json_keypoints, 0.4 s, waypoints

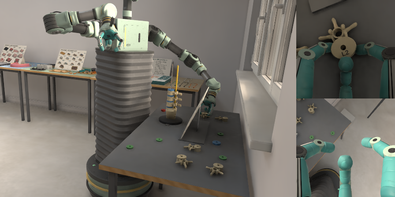R 446 -418 434, 51 -28 -81, -70 -69 -20, 47, tips 0 -31 137, 37 22 147, 18 -11 95. L 536 306 3, 19 -63 -75, -81 -54 24, 36, tips 0 27 138, 25 -17 148, 18 11 95. Base. Camera 1461 -1084 523, -71 66 -25, 67 74 5
{"right": {"points": [384.0, -384.0, 531.4, 469.1, -394.7, 441.0, 422.4, -441.1, 427.5], "thumb": [0.0, -31.0, 136.9], "index": [37.3, 21.5, 146.9], "middle": [17.8, -10.8, 95.1]}, "left": {"points": [513.2, 381.4, 93.5, 513.7, 290.5, 10.3, 559.1, 320.6, -3.3], "thumb": [0.0, 27.1, 137.9], "index": [25.3, -17.2, 147.9], "middle": [17.6, 10.6, 95.4]}, "base": [0.0, 0.0, 0.000]}

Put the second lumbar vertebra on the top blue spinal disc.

{"right": {"points": [383.9, -383.9, 531.5, 469.1, -394.4, 441.1, 422.2, -441.0, 427.5], "thumb": [0.0, -31.0, 137.4], "index": [36.9, 21.0, 146.4], "middle": [17.9, -10.9, 95.1]}, "left": {"points": [513.3, 381.5, 103.3, 519.8, 294.8, 18.2, 552.9, 316.8, 8.2], "thumb": [0.0, 16.6, 132.9], "index": [16.8, -10.2, 145.0], "middle": [17.5, 10.6, 95.4]}, "base": [-0.1, 0.1, 0.000]}
